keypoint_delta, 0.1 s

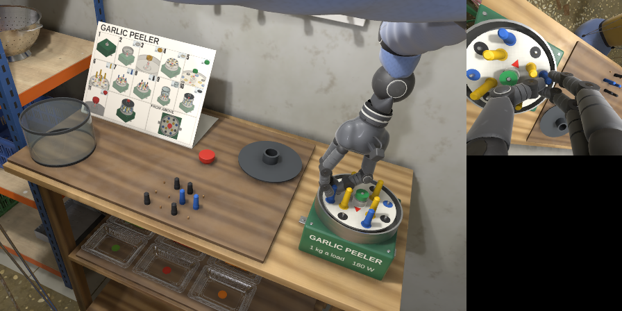R 277 592 645, -21 97 -9, -98 -21 2, 0, tips 0 -8 173, 15 16 178, -15 -2 172. Camera 752, 4 63 78, 100 -7 0

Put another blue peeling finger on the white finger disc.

R499498500499501499499501499t500500500i500501501
